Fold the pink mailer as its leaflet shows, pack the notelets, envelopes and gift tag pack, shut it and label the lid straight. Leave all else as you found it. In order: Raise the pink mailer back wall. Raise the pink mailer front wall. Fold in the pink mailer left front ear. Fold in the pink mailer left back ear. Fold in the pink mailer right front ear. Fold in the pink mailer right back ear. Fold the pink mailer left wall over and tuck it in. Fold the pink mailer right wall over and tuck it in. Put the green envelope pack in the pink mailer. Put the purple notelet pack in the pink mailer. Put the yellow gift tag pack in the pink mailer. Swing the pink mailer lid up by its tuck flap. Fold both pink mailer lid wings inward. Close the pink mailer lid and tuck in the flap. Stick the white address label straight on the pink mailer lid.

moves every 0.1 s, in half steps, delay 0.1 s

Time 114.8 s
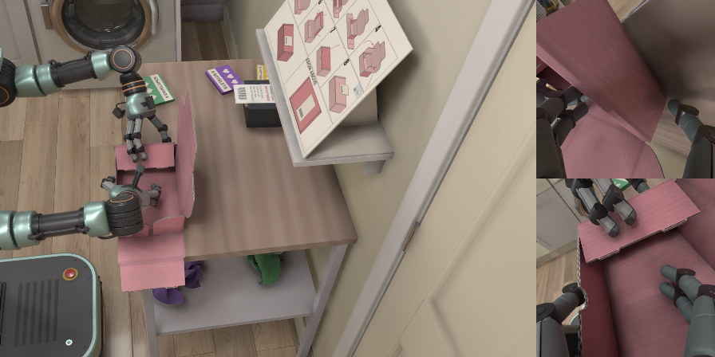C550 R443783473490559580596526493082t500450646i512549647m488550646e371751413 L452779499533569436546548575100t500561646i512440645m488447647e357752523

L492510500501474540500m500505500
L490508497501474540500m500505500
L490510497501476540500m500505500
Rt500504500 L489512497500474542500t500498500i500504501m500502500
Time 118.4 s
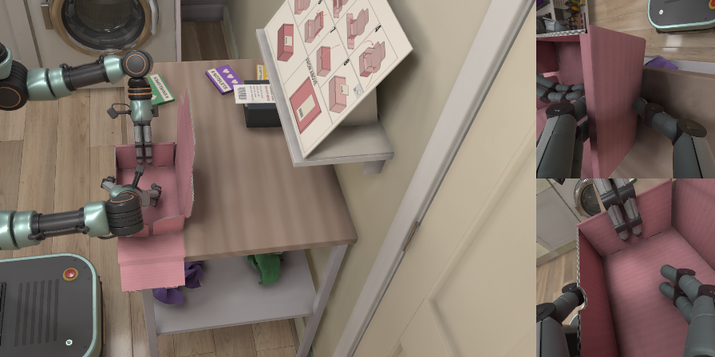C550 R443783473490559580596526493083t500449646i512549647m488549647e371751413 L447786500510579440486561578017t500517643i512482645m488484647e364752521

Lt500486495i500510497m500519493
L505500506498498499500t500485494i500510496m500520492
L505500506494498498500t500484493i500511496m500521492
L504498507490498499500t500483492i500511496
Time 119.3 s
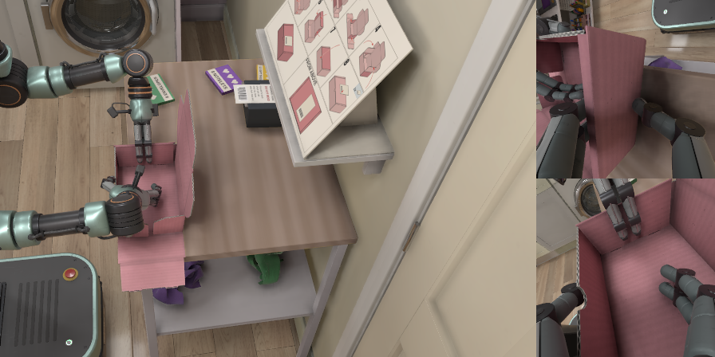C550 R443783473490559580596525493083t500449645i512549647m488549646e371751414 L447786500511577437487564576013t500516643i512485645m488487647e364752523

L503504503514498502500
L504508499529498507500t500482492i500511495m500520492
L504512499533498508500t500494497i500504498m500508497
L504516501525498506500t500502501i500499501m500503499
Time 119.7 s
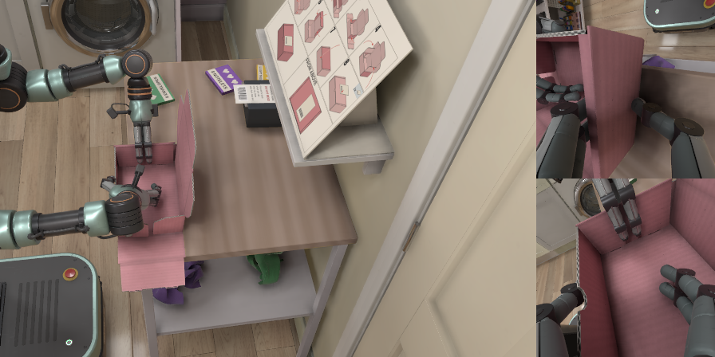C550 R443783474491559580596525493083t500449645i512549647m488550646e371751414 L447786500510583445486556582011t500515643i512486645m488487647e365751517

L503516503513498504500t500490496i500508498m500512495
Rt500504501 L503514505t500480491i500518493m500522490
Rm500528496 Lt500477488i500522490m500526487
L503512505i500522490m500527487
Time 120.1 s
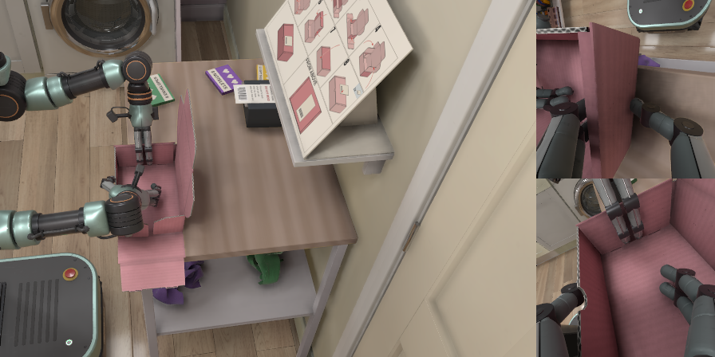C550 R443783474490559580596525493083t500449645i512549647m488550646e371751414 L447787501508589455485546588009t500512642i512486645m488486647e366751510

hold
Rm500527496 Lt500481490
hold
Rt500503500
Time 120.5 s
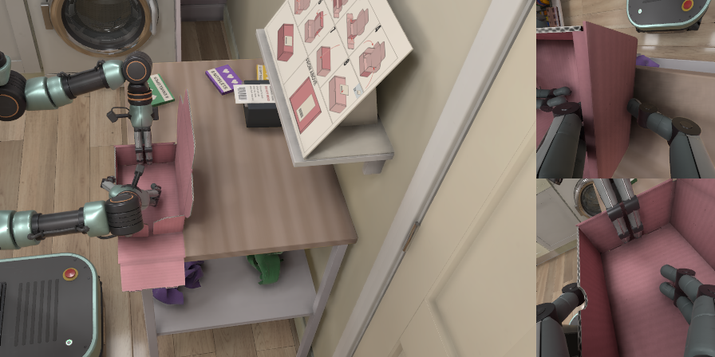C550 R443783473490559580596525493083t500450646i512549647m488550646e371751414 L446788501508589455485546588003t500509641i512488644m488489646e366751511

R499526498497500511500
R497490497500502513500
R495448494505504512500
R499412481502502509500m500515497
R498404460495500503500t500508500i500493500m500483503 Lt500486493i500517493m500520491
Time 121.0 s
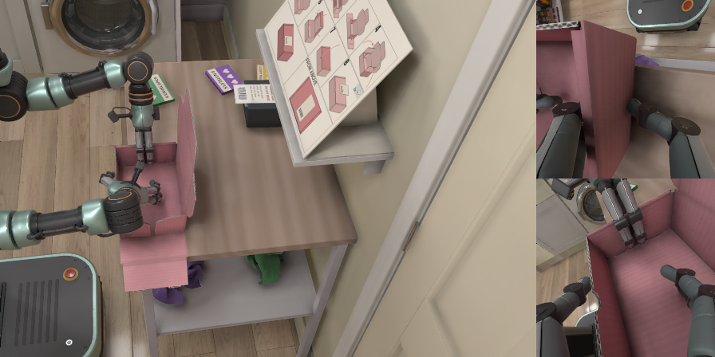C550 R443776473489557581595530492092t500452646i512549647m488574643e371751413 L447788501508589455484546588003t500509641i512488644m488489646e366751511

R497426432497500497500t500519498i500484499m500467504 L499508502t500494498i500507498m500508497
R499456414504500493500t500495500i500501500m500493502 Lt500501500i500499500m500499500
R502478404514498489500t500490500m500496500 Lt500502500i500498500m500498500
R504488405520498483500m500498499 Lt500504500i500498499m500498499
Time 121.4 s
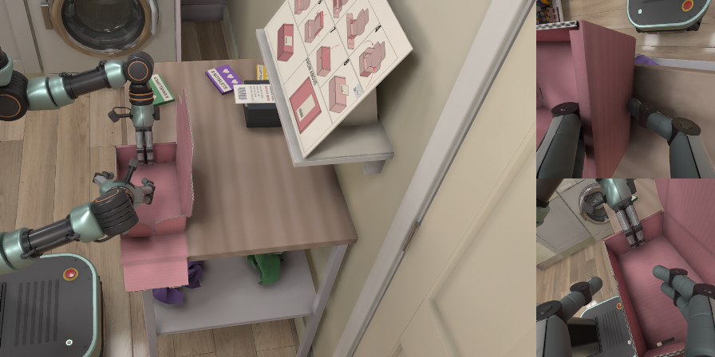C550 R443763458491558581596526491073t500459646i512542647m488555647e374752396 L447788501508589455484546588006t500509641i512486645m488487646e367751511

R505494407523498480500 L498502499t500505501i500497500m500497500
R503496407526498476500 Lt500511503i500494500m500491500
R504500409524500476500 L498500501t500515505i500494501
R504502439515502484500 Lt500518506
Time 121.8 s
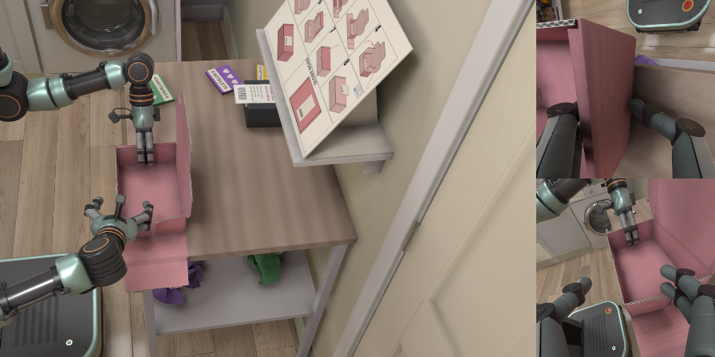C550 R444761439497545589599513496083t500450645i512549647m488550646e374737357 L447788501508589455484546588014t500513640i512482645m488481646e366751511

R503500476 Lt500520506i500497501
R499498502502500499500 Lt500522506i500498501
R498500506 Lt500523506
Lt500525506
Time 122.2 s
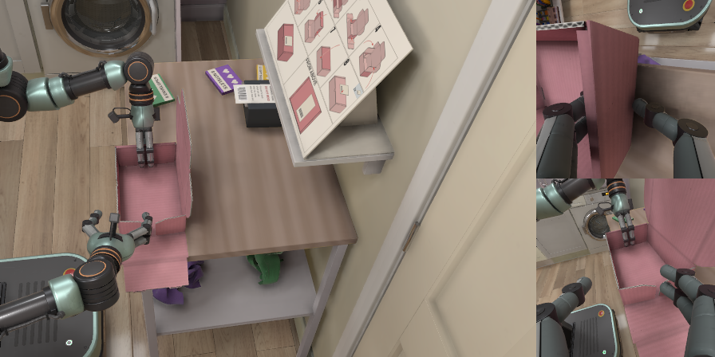C550 R445761433500541591600508496083t500450645i512549647m488550646e374727346 L447787500508589455484546587022t500517642i512478646m488477646e367751510

Lt500526505
Lt500527505
Lt500528504
R496498505 Lt500529504
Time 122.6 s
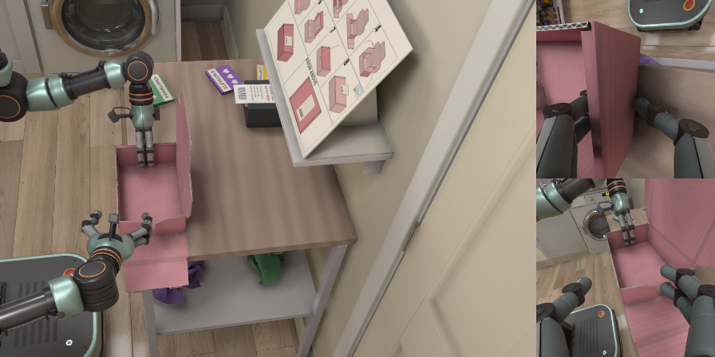C550 R444761433500540591600508496083t500450645i512549647m488550646e373727346 L447787500508589455485546587025t500519643i512478646m488477646e367751510

Lt500530504
R497500503 Lt500531504
hold
Lt500530504
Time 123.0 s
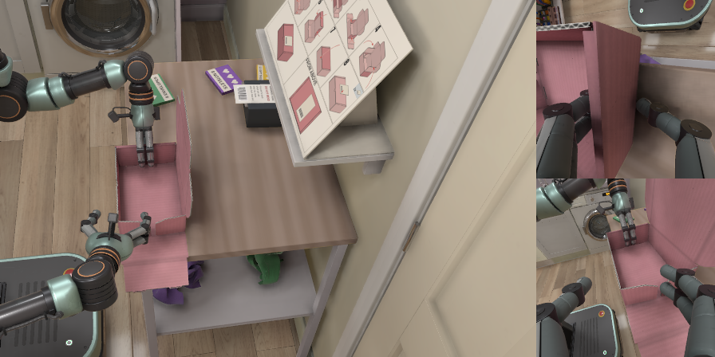C550 R444761433500540591600508496083t500450645i512549647m488550646e373727346 L448786500508589455485546587027t500522643i512478646m488477646e367750510

R498506493501500496500t500506500i500495500m500493500 L497512510t500530504
R493528462510498488500t500502500i500499500m500498500 L499502510504498501500t500531504
R485552431516500482500t500511500i500492500m500492501 L502486509t500509504i500502500m500502500
R481564419518502476500t500502500i500496500m500495500 L501462504t500497500i500504499m500503499
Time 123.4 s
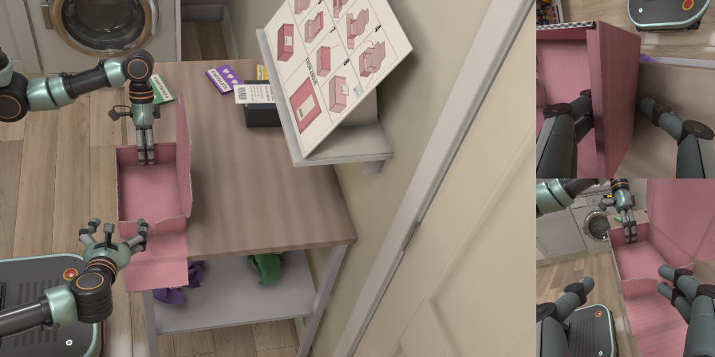C550 R443765428501536593600503497077t500453645i512547647m488547646e372725344 L448785501508589456484545588035t500529646i512478646m488477646e367750510

R474568425517506470500t500507500i500495500m500495500 L501440504494500500500t500481495i500510497m500509497
R463574437517512465500t500502500i500495500m500495500 L498422506484500497500t500470489i500516494m500516495
R455576449515520463500t500502500i500498500m500498500 L495428509478500496500t500499500i500498501m500498501
R454568467512526460500t500514498i500488499m500488499 L495454509482500497500t500502503i500499503m500499503
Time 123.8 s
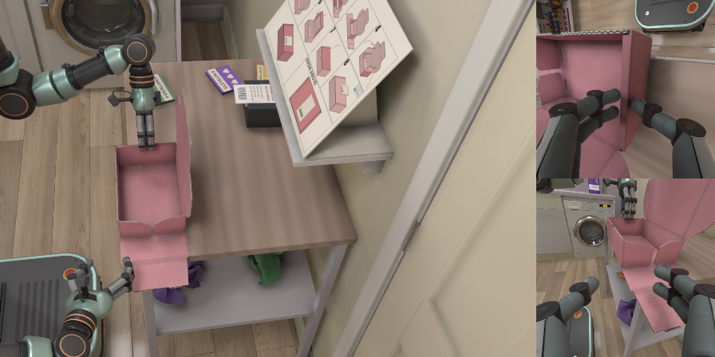C550 R437780412514523596598483490065t500459646i512541647m488541647e365722342 L448773501509586451484550585006t500511640i512489643m488488643e370750513

R456566478510528459500t500501500i500499500m500499500 L498478508t500510505i500498503m500498503
R472574488507522471500t500499500i500499500m500499500 L499498502t500504502i500502501
R491584495504514480500m500503500 L500508500502500501500i500504500m500504500
R517570507 L498516499506500502500i500504500m500504500
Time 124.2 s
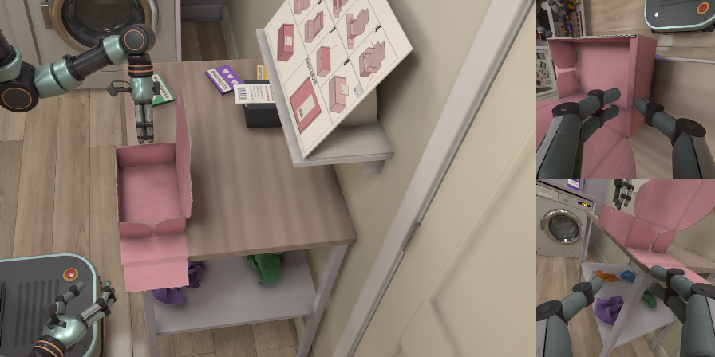C550 R431795408535510593588462471058t500462645i512537647m488537646e355730353 L448769502510583446485555582017t500520645i512486646m488485646e371750519

R537548515m500501500 L498520499506500500500i500504500m500504500
R552522520 L498524499506500500500i500504500m500504500
R551506519 L498526501508500500500i500504500m500504500
R532500512 L498524501t500499500i500501500m500501500
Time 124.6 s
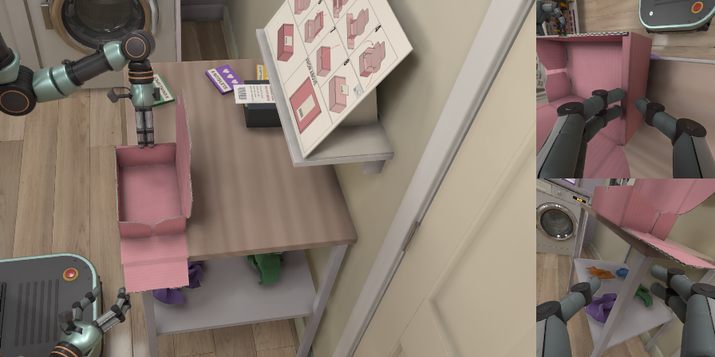C550 R439803411536508593586460470060t500461645i512537647m488538646e363740364 L448773502509586449485552584014t500521645i512490646m488489646e370751516

L497528503t500494498i500505498m500504498
R499498502 L499520504t500493498i500506498m500505498
L498494501498500499500t500493498i500505498
L498458501490500497500i500506498m500505499
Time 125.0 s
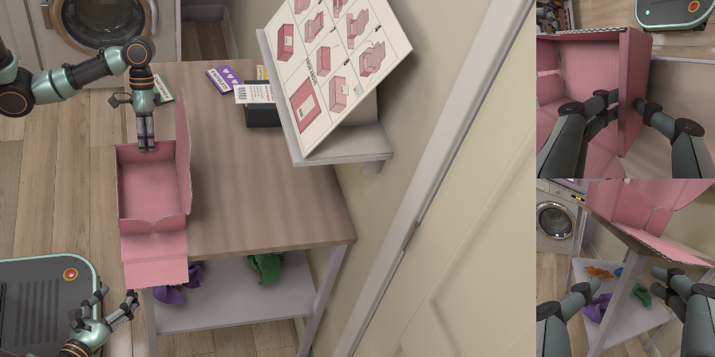C550 R442804412536509593587460471060t500461645i512537647m488538646e366741365 L448777502509587451484550585009t500517644i512491646m488491646e369751514

L500436492483502495500t500497499i500504499m500503499
L503446468477512493500t500499500i500501500m500501500
L507468442474520490500t500501500i500500499m500500499
L507488427472524488500t500502500i500499499m500499499
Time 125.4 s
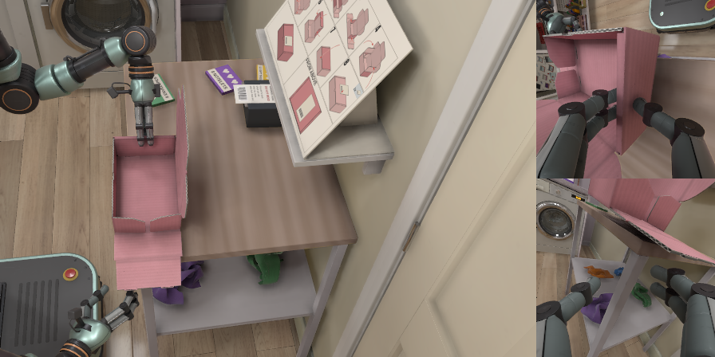C550 R442804412536509593587460471060t500461645i512537647m488538646e366741365 L449767497509579440491561579011t500517645i512489647m488489647e371750517

L507500427471526485500t500500499i500501499m500501499
L504508432467524484500t500502500i500500499m500500499
L500512446469520486500t500507501i500494499m500494499
L495516461472518488500t500519502i500480499m500482499
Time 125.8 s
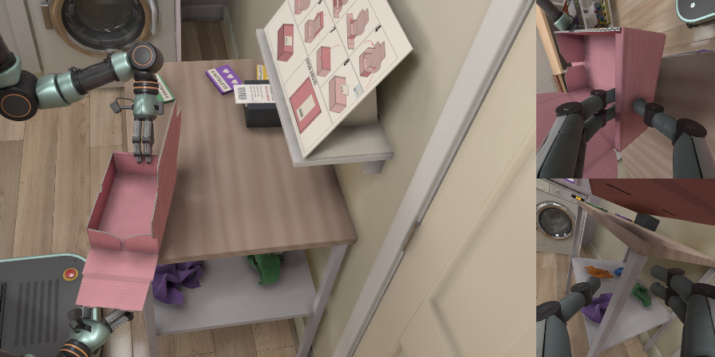C550 R442804412536509593587460470060t500461645i512537647m488538646e366741365 L450767482504564423510576564014t500518644i512488647m488487647e373749511

L494518471478518489500t500512502i500486500m500488499
L491522481483514493500t500513501i500485500m500486500
L492522485487510494500t500505500i500494500m500494500
L491520489492506498500t500513499i500488500m500488500
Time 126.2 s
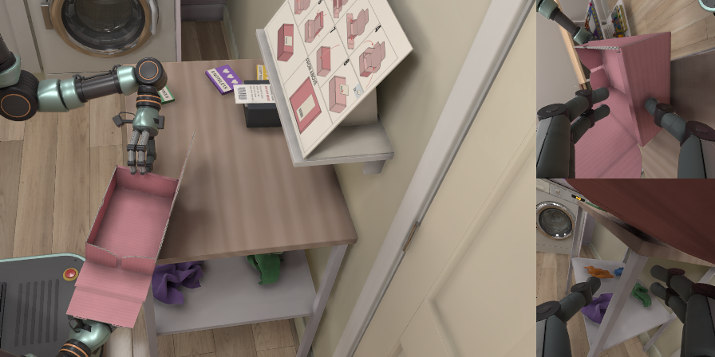C550 R442804412536509593587460470060t500461645i512537647m488538646e366741365 L449771476499552415522583551045t500534646i512471646m488472646e373749510

L490516491t500522499i500483500m500482500
L493518496t500529497i500476500m500475500
L498520501t500530498i500473500m500473500
L499514504t500521501i500472500m500472500
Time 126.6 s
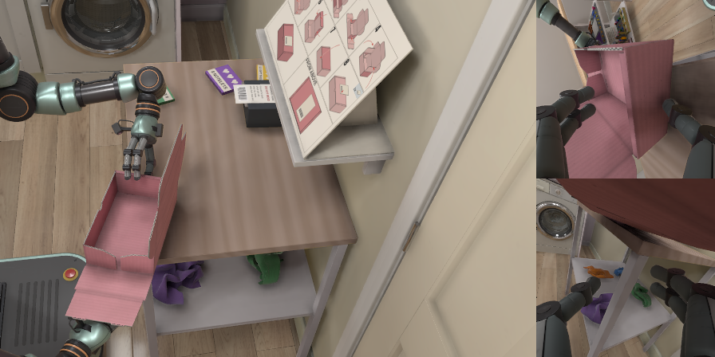C550 R442804412536509593587460470060t500461645i512537647m488538646e366741365 L448775474497550413524584548091t500559644i512451647m488451647e371750510

Lt500510502i500484500m500484500
Li500489499m500488499
Lt500515496m500495500
Lt500517494
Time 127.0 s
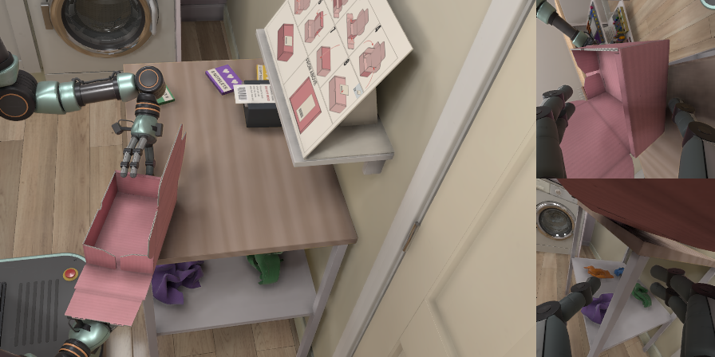C550 R442804412536509593587459470060t500461645i512537647m488538646e366741365 L448775475498551414524584549118t500563649i512428647m488428646e372750510

Lt500518493
Lt500518492
R501498498 L499510498498500501500t500519492
hold
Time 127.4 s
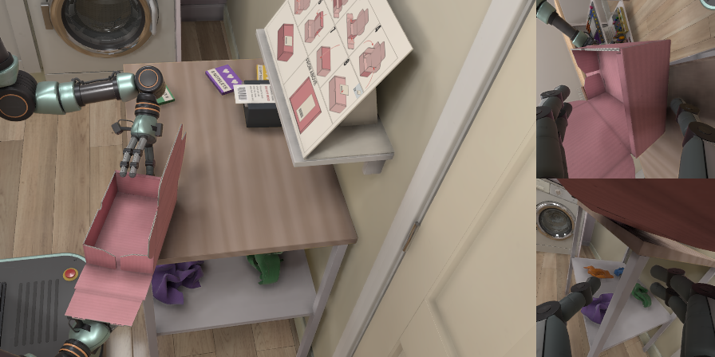C550 R442804412536509593587459470060t500461645i512537647m488538646e366741365 L448775474498551414524584549122t500565648i512426646m488426647e372750510

Lt500519493
hold
Lt500515494i500502500m500502500
L502504499t500498497i500511500m500510500
L506496495495498503500t500495497i500513500m500512499
L506492495t500493498i500512500m500510499
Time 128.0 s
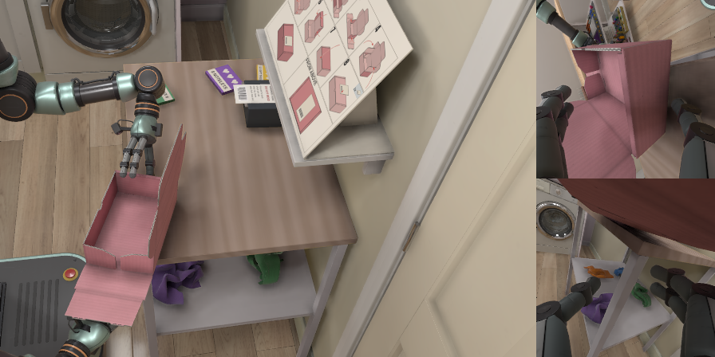C550 R442803411536509593587459470060t500461645i512537647m488538646e366741365 L448775474498551414524584549119t500566647i512430647m488429647e371750510

L502494499497500503500t500492500i500512500m500510500
R498498501 L499500502t500494500i500512500m500512500
L499504502499500504500t500495500i500512500m500512500
L501504502501500504500t500495500i500512500m500511500
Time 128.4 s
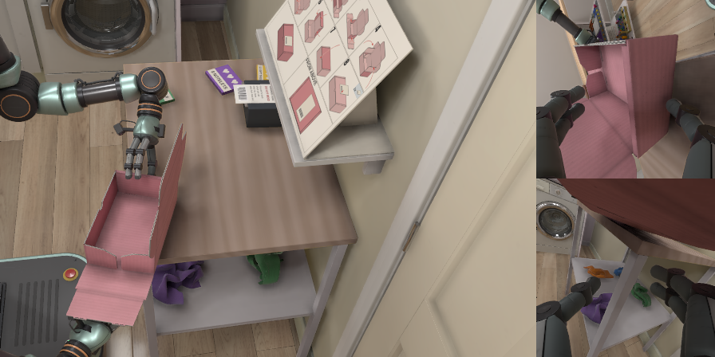C550 R442804411536509593587460470060t500461645i512537647m488538646e366741365 L449774473497549413522585548096t500558646i512446647m488444647e373749510

L501504502t500493500i500512500m500512500
L501504502501500502500t500492500i500512500m500512500
L499504502t500491500i500512500m500512500
L499504502501500502500t500491500i500505500m500512500
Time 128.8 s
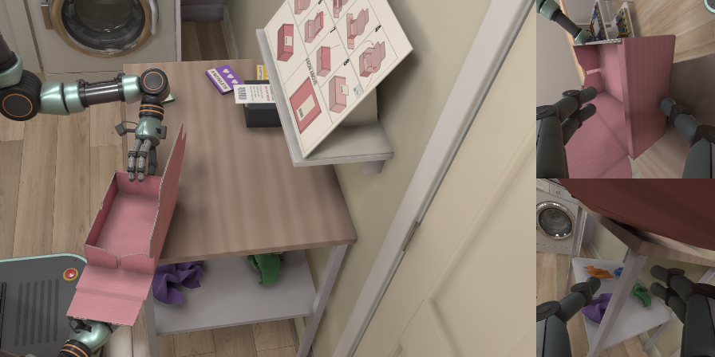C550 R442804411536509593587460470060t500461645i512537647m488538646e366741365 L450776473496550413519585548074t500550646i512460647m488458647e374749510

L501504502501500504500t500491500i500505500m500505500
L501504502t500491500i500504500m500505500
L501504502501500502500t500499500i500502500m500501500
L499504502501500502500t500498499i500503499m500504499
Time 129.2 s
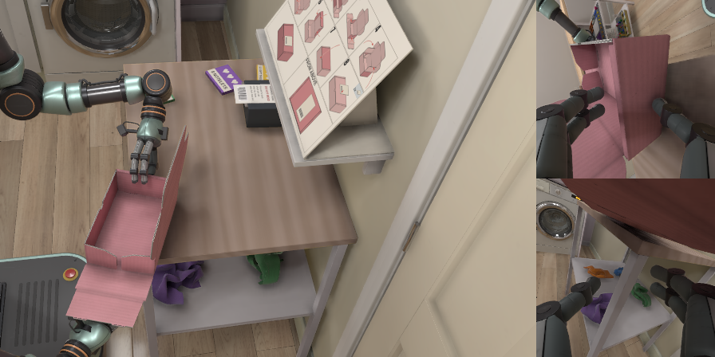C550 R442804411536509593587460470060t500461645i512537647m488538646e366741365 L450777474495550414517586549056t500540646i512467647m488467647e375749511

L500504500501500504500t500495499i500506499m500507499
L499504502t500493499i500507499
L499504502503500503500t500496501i500500501m500499501
L501504502503500503500t500496500i500502500m500502500
